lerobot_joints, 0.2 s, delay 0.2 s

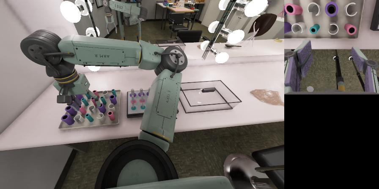R joints 30 107 -64 123 -61 101 -79, 503 209 185, -1 0 -100, 0 -100 0, 78. Torso joints 567. Base. Head -6 49. Camera 234 -8 534, 66 -7 -75, -10 -100 0
{"j1.pos": 29.5, "j2.pos": 106.6, "j3.pos": -63.7, "j4.pos": 123.3, "j5.pos": -60.9, "j6.pos": 101.4, "j7.pos": -79.3, "grip.pos": 65, "t1.pos": 567.1, "forward.pos": 0.0, "left.pos": 0.0, "turn_left.pos": 0.0, "pan.pos": -5.7, "tilt.pos": 48.8}

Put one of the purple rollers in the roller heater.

{"j1.pos": 36.5, "j2.pos": 104.3, "j3.pos": -71.8, "j4.pos": 118.5, "j5.pos": -68.5, "j6.pos": 98.5, "j7.pos": -94.1, "grip.pos": 36, "t1.pos": 567.3, "forward.pos": -0.2, "left.pos": 0.0, "turn_left.pos": 0.0, "pan.pos": -5.7, "tilt.pos": 48.8}
